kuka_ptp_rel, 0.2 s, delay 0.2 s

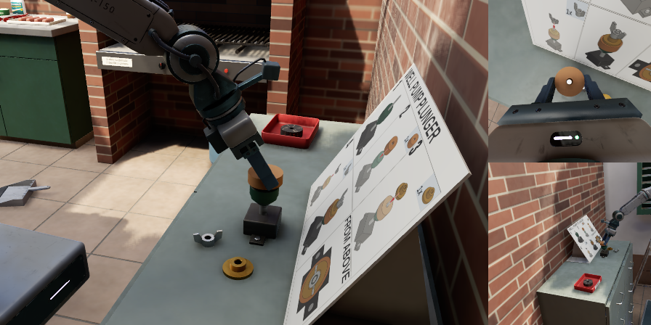R joints -26 8 6 115 -2 27 2, 500 268 109, 43 26 -86, 52 -85 0, 56. Torso joints 487. Camera 656 -344 432, -27 86 -44, 95 30 2

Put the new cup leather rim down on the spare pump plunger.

PTP_REL {A1 -0.05, A2 0.23, A3 -0.02, A4 0.44, A5 -0.13, A6 -0.69, A7 0.14}
GRIP(45.8)
